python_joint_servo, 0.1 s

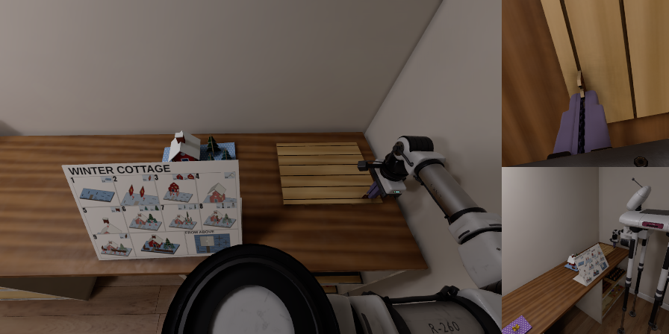R joints 94 85 -99 91 -95 81 -94, 602 -409 42, -1 0 -100, 100 2 -1, 2. Torso joints 679. Base. Head 0 53. Camera 244 0 662, 61 0 -80, 0 -100 0
arm.servo_j([1.640, 1.489, -1.728, 1.585, -1.652, 1.421, -1.634])
arm.gripper.move(0.002)
torso.move(0.679)
base.move(0.000, 0.000, 0.000)
head.move(-0.001, 0.920)

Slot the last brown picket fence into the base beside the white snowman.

arm.servo_j([1.641, 1.495, -1.723, 1.590, -1.646, 1.427, -1.632])
arm.gripper.move(0.000)
